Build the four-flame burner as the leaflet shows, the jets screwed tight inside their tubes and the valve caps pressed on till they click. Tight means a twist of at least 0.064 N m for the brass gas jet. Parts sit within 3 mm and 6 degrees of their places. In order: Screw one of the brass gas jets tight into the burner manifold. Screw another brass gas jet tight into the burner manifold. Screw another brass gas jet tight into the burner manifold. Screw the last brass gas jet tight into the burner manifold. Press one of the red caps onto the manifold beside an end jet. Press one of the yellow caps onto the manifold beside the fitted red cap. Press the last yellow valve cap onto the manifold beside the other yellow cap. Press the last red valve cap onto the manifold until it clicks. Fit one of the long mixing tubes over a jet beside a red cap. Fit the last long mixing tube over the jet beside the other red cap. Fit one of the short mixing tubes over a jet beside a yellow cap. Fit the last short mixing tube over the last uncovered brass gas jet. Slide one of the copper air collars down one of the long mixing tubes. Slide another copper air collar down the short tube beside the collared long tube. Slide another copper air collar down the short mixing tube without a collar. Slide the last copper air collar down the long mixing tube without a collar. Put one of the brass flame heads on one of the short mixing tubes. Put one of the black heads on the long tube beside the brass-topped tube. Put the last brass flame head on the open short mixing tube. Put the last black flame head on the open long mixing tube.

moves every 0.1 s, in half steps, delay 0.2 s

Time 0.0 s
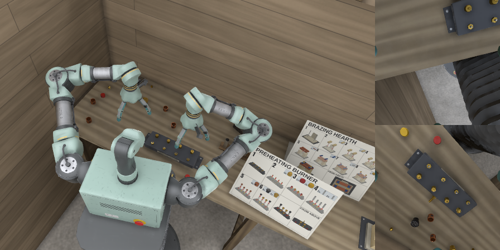C553 R530763434500600500402500518142t500418647i571541647m429541647e594726417 L463770470500600500598500482142t500582647i571459647m429459647e394721461

R499498498 L499498498
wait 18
B501501496
B502503485
B504506470
B506508454
B508511442
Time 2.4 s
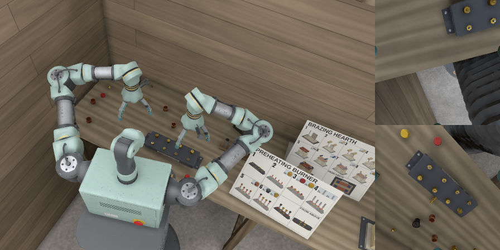C553 R530763433500600500402500520142t500418647i571541647m429541647e594726416 L464770470500600500598500481142t500582647i571459647m429459647e396721463

B509513432
B510514425
B511514422
B511514423
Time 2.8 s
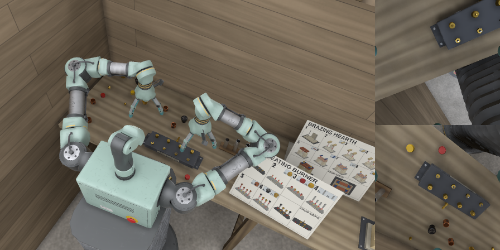C553 R539763426500600500407500537142t500418647i571541647m429541647e598726401 L481770475500600500593500463142t500582647i571459647m429459647e409721477

R498498497 B510513428
B509512435
B508510446
B506508459
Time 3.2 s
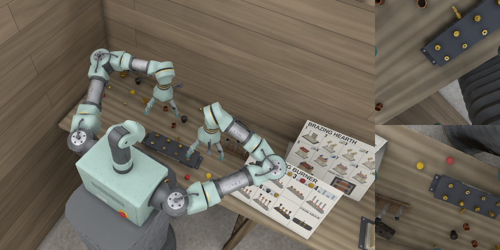C553 R548763416500600500417500555142t500418647i571541647m429541647e600726378 L501770476500600500583500445142t500582647i571459647m429459647e431721493

B503504475
hold
hold
hold
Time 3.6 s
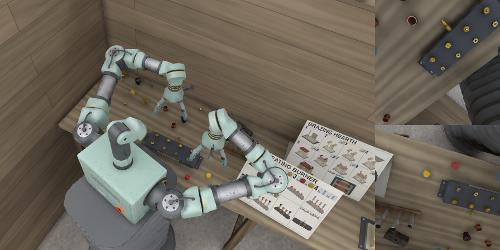C553 R551763411500600500423500563142t500418647i571541647m429541647e599726365 L510770475500600500577500437142t500582647i571459647m429459647e446721500

hold
hold
hold
E511500
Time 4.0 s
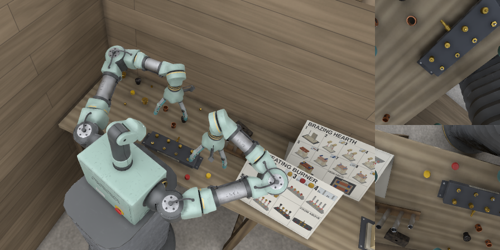C553 R551763410500600500423500564142t500418647i571541647m429541647e599726365 L510769474500600500577500437142t500582647i571459647m429459647e446721500

E534501
E556503
E564503
E549503
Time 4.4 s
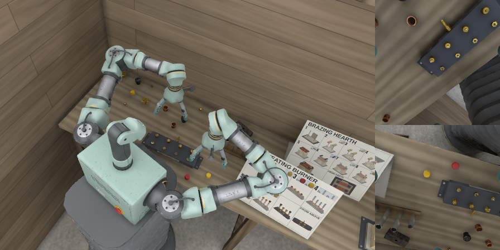C553 R551763410500600500423500564142t500418647i571541647m429541647e599726365 L510770474500600500577500437142t500582647i571459647m429459647e446721500

hold
hold
hold
hold
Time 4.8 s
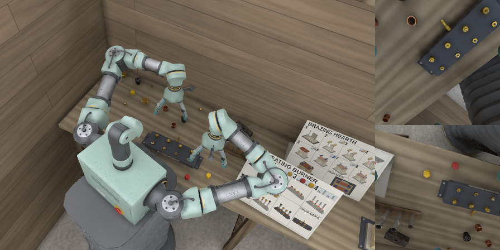C553 R551763410500600500423500563142t500418647i571541647m429541647e599726365 L510770474500600500577500437142t500582647i571459647m429459647e446721500

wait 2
L483502510500488500500t500497500i497502500m503502500
L468508524500476500500t500488500i490506500m510506500
L442516548500454500500t500488500i490506500m510506500
L425524565500438500500t500490500i491505500m509505500
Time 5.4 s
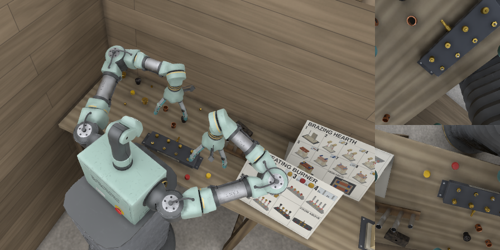C553 R551763410500600500423500564142t500418647i571541647m429541647e599726365 L510770475500600500578500437142t500581647i570460647m430460647e446721500

L409530579500426500500t500494500i490505500m510505500
L403536583500420500500t500495500i490505500m510505500
L401540584500418500500t500495500i491506500m509506500
L401542584501416502500t500494500i491506500m509506500
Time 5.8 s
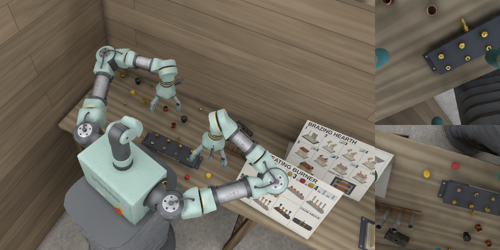C553 R551763410500600500423500564142t500418647i571541647m429541647e599726365 L499773484500600500594500465117t500567647i557467647m443467647e432726503

L403544583501416502500t500493500i490506500m510506500
L403546583503416501500t500492500i490505500m510506500
L404550582502416499500t500491500i490506500m510506500
L406554581502416499500t500491500i490506500m510506500
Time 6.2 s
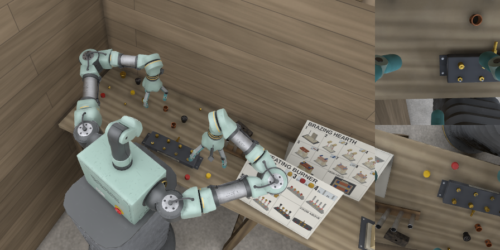C553 R551763411500600500423500564142t500418647i571541647m429541647e599726365 L485780497500600499600500506097t500561647i547473647m453473647e414733503

L409560579501416502500t500492500i489506500m511506500
L412566575501416502500t500490500i489506500m511506500
L415572573501418502500t500488500i489506500m511506500
L419580568500418500500t500488500i490506500m510506500
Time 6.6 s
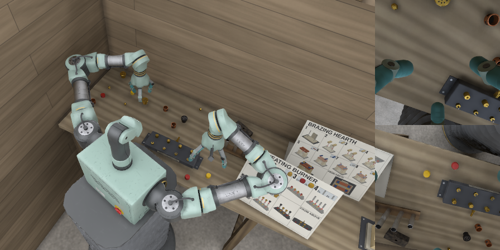C553 R551763411500600500423500564142t500418647i571541647m429541647e599726365 L467790513500600500582500558067t500549647i533481647m467481647e398740500

L425590562500416500500t500487500i495503500m505503500
L435598555503416501500t500487499i496502499m504502499
L446606543503420501500t500496499i494503498m506503498
L461604532503426501500t500490495i484510492m516509492
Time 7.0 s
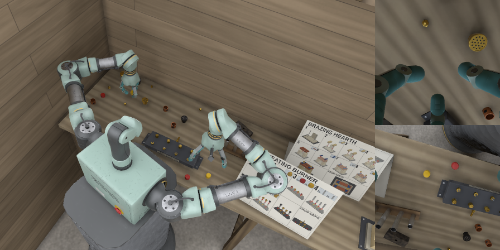C553 R551763411500600500423500564142t500418647i571541647m429541647e599726365 L453804525500600499545501589040t500534647i522487647m478488647e389747496

L478590518500438500500t500498500i499501500m501501500
L488568507500454500500t500491498i493504497m507504497
L498538501502474499500t500502503i508495504m492495504
L499516498t500501502
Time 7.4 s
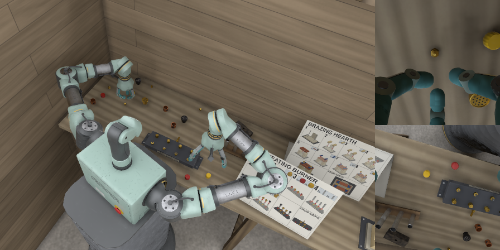C553 R551763411500600500423500564142t500418647i571541647m429541647e599726365 L446821532500600499502501600017t500523644i512493643m488493643e387754495

hold
hold
hold
hold
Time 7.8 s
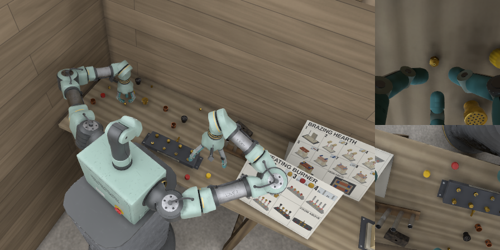C553 R551763411500600500423500564142t500418647i571541647m429541647e599726365 L445827532500600500491500600027t500523647i518490646m482489646e387756494

hold
L501494495
L501492495
hold
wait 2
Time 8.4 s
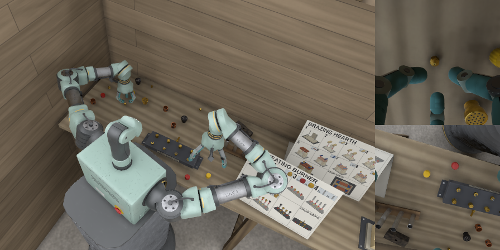C553 R551763411500600500423500564142t500418647i571541647m429541647e599726365 L445826532500600500491500600030t500523647i519489647m481488647e387756494

L501498497500498500500
L498500497500492500500
L494504497500484500500
L492506498500480500500
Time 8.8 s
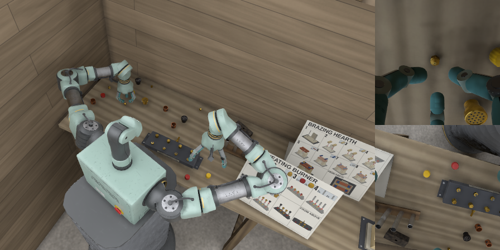C553 R551763411500600500423500564142t500418647i571541647m429541647e599726365 L445826532500600500491500600030t500523647i519489647m481488647e386756494

L490508499500476500500
L492508498500476500500
L492508498501476502500
L494510497501476502500
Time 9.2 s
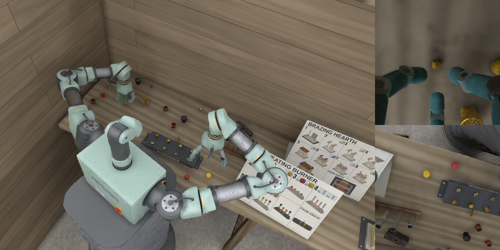C553 R551763411500600500423500564142t500418647i571541647m429541647e599726365 L444828532500600500481500598030t500523647i520489647m481488647e386757494

L494510497500478500500
L496512498500480500500
L496510498500482500500
L498512497500484500500
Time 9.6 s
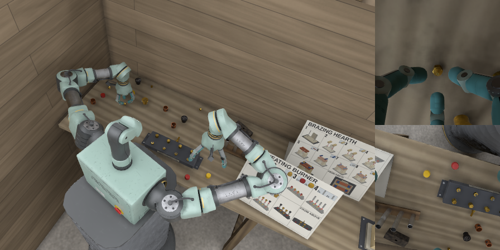C553 R551763411500600500423500563142t500418647i571541647m429541647e599726365 L443830532500600500466500594030t500523647i520489647m481488647e385758493

L500510496
L501512497500494500500
L501510497
L501512497
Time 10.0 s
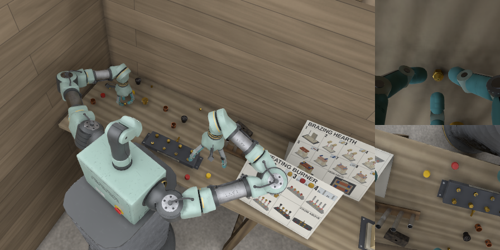C553 R551763411500600500423500564142t500418647i571541647m429541647e599726365 L443832532500600500459500591030t500523647i520489647m481488647e385759493

L501512497
L501512497
L499512498
L499510498
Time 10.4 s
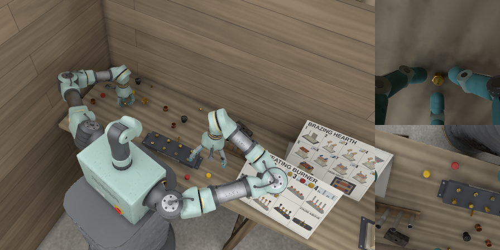C553 R551763411500600500423500564142t500418647i571541647m429541647e599726365 L443835532500600500458500591030t500523647i520489647m481488647e386760493

L501510497
L501496497
hold
Lm499500500
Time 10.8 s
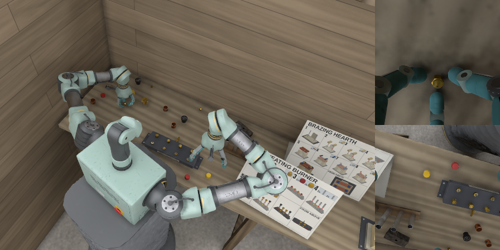C553 R551762410500600500423500564142t500418647i571541647m429541647e599726365 L443836532500600500458500591029t500523647i520489647m481488647e386761493

hold
hold
hold
hold
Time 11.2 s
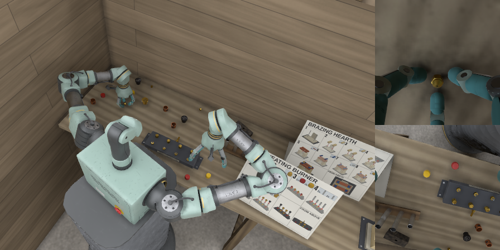C553 R551763411500600500423500564142t500418647i571541647m429541647e599726365 L443836532500600500458500591030t500523647i520488647m480488646e386760493

Lt500495500i496502500m503502500
Li495503500m504502500
Lt500494500m504502500
Lt500494500i495503500m504503500
Lt500494500i495503500m504503500
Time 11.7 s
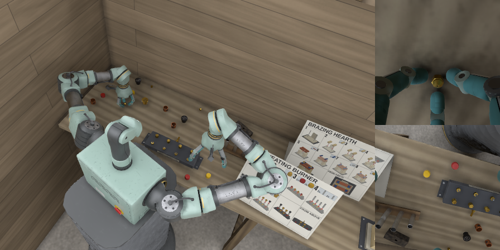C553 R551763411500600500423500564142t500418647i571541647m429541647e599726365 L443836532500600500458500591024t500520647i517490647m482490647e386760493

Lt500494500i495503500m504503500
Lt500494500i495503500m505502500
Lt500499500i499501500m505502500
Lt500497498i497502498m502501499
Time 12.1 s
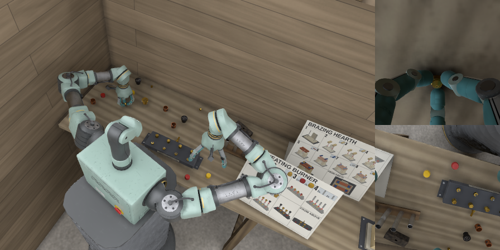C553 R551763411500600500423500564142t500418647i571541647m429541647e599726365 L443836532500600500458500591012t500513647i512493647m486493647e386760493

Lt500494497i493505496m505503497
Lt500490495i488507493m509505494
Lt500490495i487508492m511507493
hold
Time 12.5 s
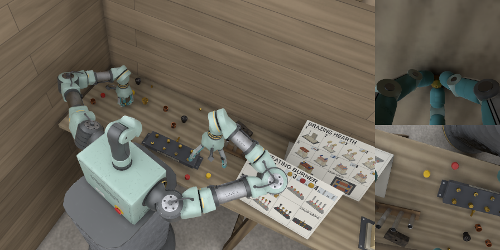C553 R551763411500600500423500564142t500418647i571541647m429541647e599726365 L443836532500600500458500591009t500511647i511493647m488493647e386760493

Li488508493m510506494
hold
hold
L500478496
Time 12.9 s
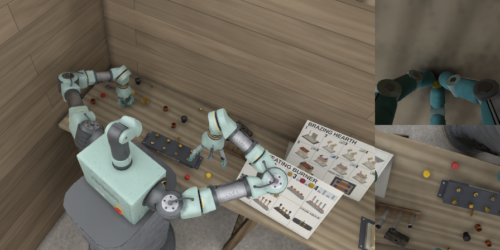C553 R551763411500600500423500564142t500418647i571541647m429541647e599726365 L443836532500600500458500591008t500511647i510493647m489494646e386760493

L505460492
L521446476
L543446454
L567448428
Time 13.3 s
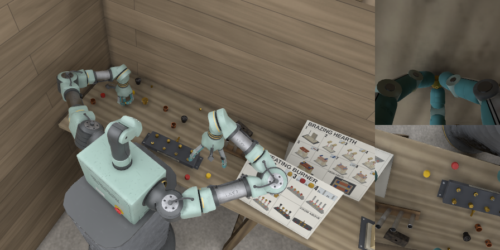C553 R551763411500600500423500564142t500418647i571541647m429541647e599726365 L443832532500600500458500591008t500511647i510493647m489494646e386760493

L585452413
L596458402
L598464398
L600468397
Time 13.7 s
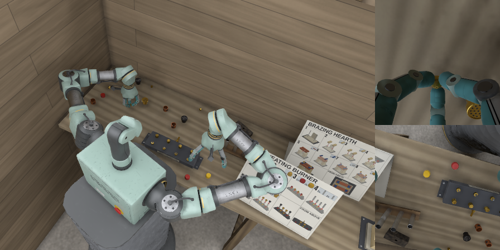C553 R551763411500600500423500564142t500418647i571541647m429541647e599726365 L454824521500600500458500591008t500511647i510493647m489494646e388758495

L600470397
L600472397
L599474396
L599476396
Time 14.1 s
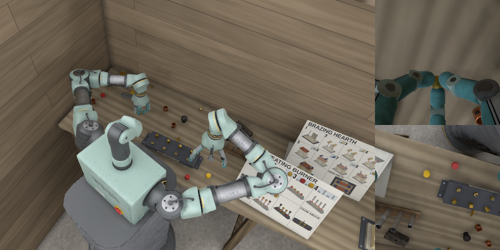C553 R551763411500600500423500564142t500418647i571541647m429541647e599726365 L471819504499600500458500591008t500511647i510493647m489494646e399759499

L599480396
L599482396500498500500
L600486397
L598492398
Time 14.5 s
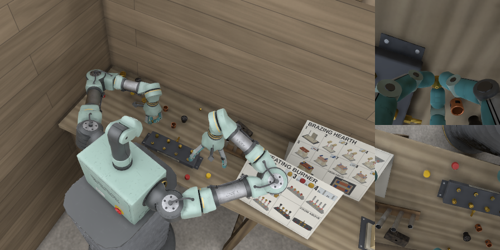C553 R551763411500600500423500564142t500418647i571541647m429541647e599726365 L487816487499600500458500591008t500511647i510493647m489494646e417762503

L590500405
L571508423
L549514446
L525512471499500498500
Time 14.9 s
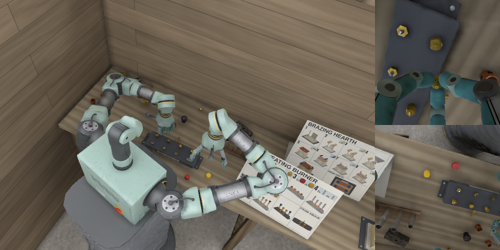C553 R551763410500600500423500564142t500418647i571541647m429541647e599726365 L502815473499600500457499590008t500511647i510493647m489494646e440765502

L509508488
hold
hold
hold
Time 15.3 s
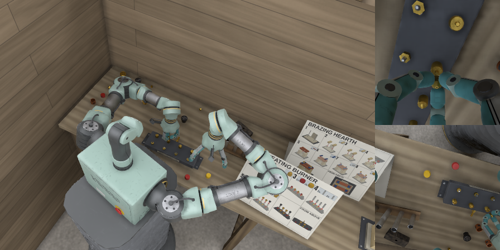C553 R551763410500600500423500563142t500418647i571541647m429541647e599726365 L509817466499600500457500590008t500511647i510493647m489494646e449767500

hold
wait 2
L496498500
Li489509493
hold
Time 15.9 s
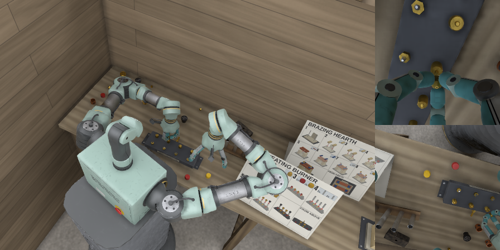C553 R551763410500600500423500564142t500418647i571541647m429541647e599726365 L509818466500600500457500590008t500511647i510493647m489494646e448767500

hold
hold
L498500497
L498504497502500499500
L498508497
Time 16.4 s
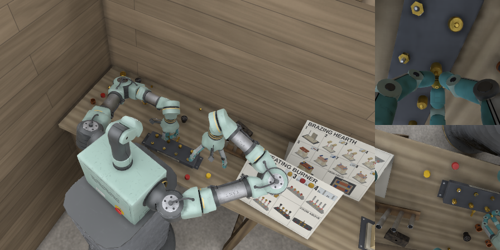C553 R551763410500600500423500564142t500418647i571541647m429541647e599726365 L508818466500600500457500590008t500511647i511494647m489494646e448767500

L498510497504500500500
L499510498
L499510498
L499510498502500499500
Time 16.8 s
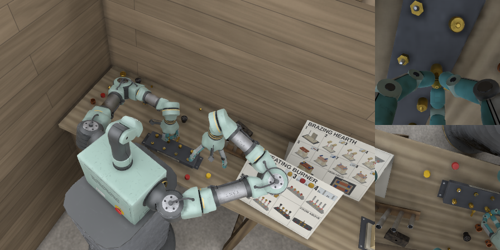C553 R551763410500600500423500564142t500418647i571541647m429541647e599726365 L508819466500600501457499590008t500511647i511494647m489494646e448768500

L499510498
L498510497
L497508499
hold
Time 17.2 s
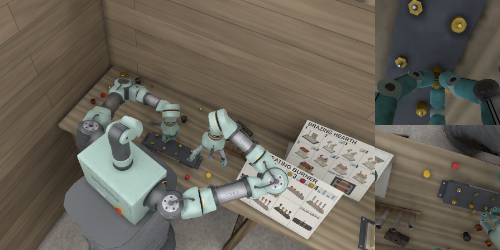C553 R551763410500600500423500564142t500418647i571541647m429541647e599726365 L509821466500600502457498590008t500511647i511494647m489494646e448769499

hold
L497500499
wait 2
L499500498498514501500
L499500498494534501500i489507494
L501500497495574503500
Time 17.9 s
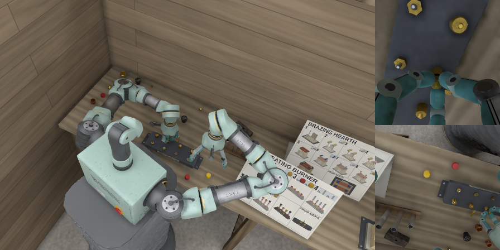C553 R551763410500600500423500564142t500418647i571541647m429541647e599726365 L509822466500600502457498590008t500511647i511494647m489494646e448770499

L499500498497610502500
L499500498500638500500
L498500497500648500500
L498500497500650500500
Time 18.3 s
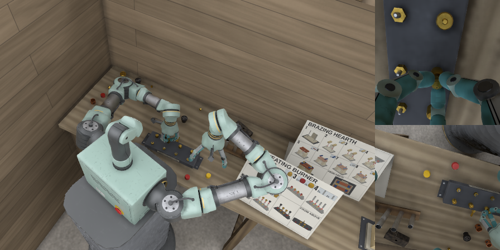C553 R551763411500600500423500564142t500418647i571541647m429541647e599726365 L509822466499600500489500599008t500511647i510494647m489494646e448767500

L498500497500650500500
L498500497500650500500
L498500497500650500500
L496500498498650501500
